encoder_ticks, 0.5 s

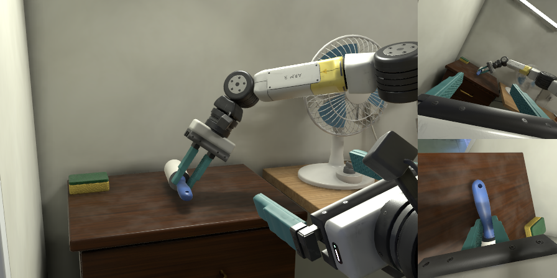R joints 27 84 62 38 133 -53 -134, 897 -178 37, 39 42 -82, 63 53 57, 24. L joints 51 31 -5 137 80 84 24, 469 251 232, 71 -70 -7, -65 -69 32, 110. Camera 342 728 396, 46 -86 -23, -88 -47 0
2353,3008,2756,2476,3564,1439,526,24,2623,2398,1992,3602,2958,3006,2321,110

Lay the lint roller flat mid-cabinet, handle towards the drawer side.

2354,3015,2754,2477,3560,1449,524,36,2623,2399,1992,3601,2958,3007,2321,110
